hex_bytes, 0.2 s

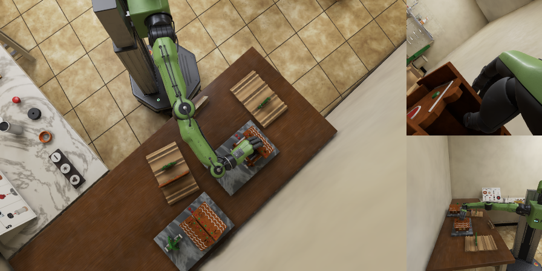R 232 1272 160, 69 68 24, 46 -67 57, 25, tips 13 30 124, 21 72 125, 4 68 125, -12 70 122. Base. Camera 1397, 0 99 16, 100 0 0

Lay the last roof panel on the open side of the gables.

7F88007C3800800800BA08097CD7FC80080080080081A80080180C7FF800800800
